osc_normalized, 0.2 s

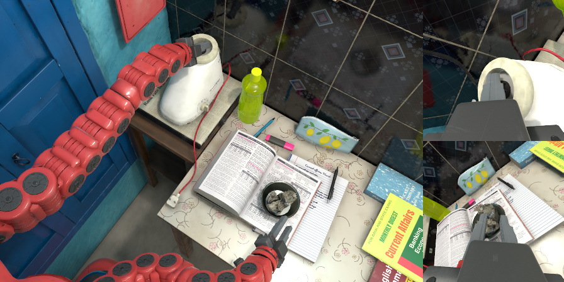R 588 -405 180, 85 -3 -52, -35 -77 -53, 21. L 922 85 268, 83 -1 -56, -48 -52 -70, 0. Camera 256 -371 1250, 36 23 -90, 55 -83 1

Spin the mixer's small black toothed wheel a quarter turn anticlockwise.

[0.000, 0.000, 0.000, 0.000, 0.000, 0.000, 0.47, -0.003, -0.002, 0.033, 0.000, 0.000, 0.000, 0.99]
